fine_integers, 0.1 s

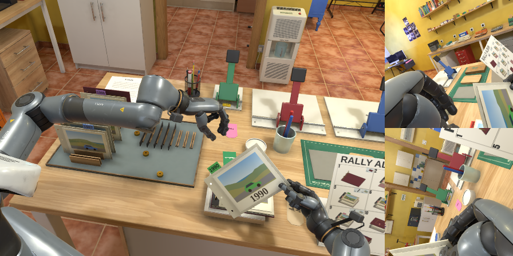R 591 -307 220, 2 98 22, 90 7 -42, 0, tips 17 39 123, 24 54 124, 6 54 124, -14 43 57. L 579 -94 327, 11 -36 -93, -84 46 -28, 13, tips 16 -32 124, 25 -62 125, 6 -61 125, -13 -41 66. Base. Camera 12 -329 870, 66 37 -65, 50 -86 3
59139,-30721,22026,-12085,-7402,-9603,0,1660,3901,12256,2413,5424,12440,560,5416,12377,-1353,4255,5674,57919,-9385,32651,14774,-26169,5762,1328,1632,-3167,12394,2484,-6179,12460,560,-6111,12456,-1314,-4055,6629,0,0,0

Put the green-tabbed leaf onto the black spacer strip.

58583,-31458,21438,-13242,-6108,-9143,0,2163,6838,10750,2312,3766,11653,560,4039,11624,-1329,4176,5718,58525,-9108,32197,13024,-27728,4884,1302,1643,-3169,12398,2445,-6110,12458,560,-6117,12453,-1324,-4054,6640,-4,2,2
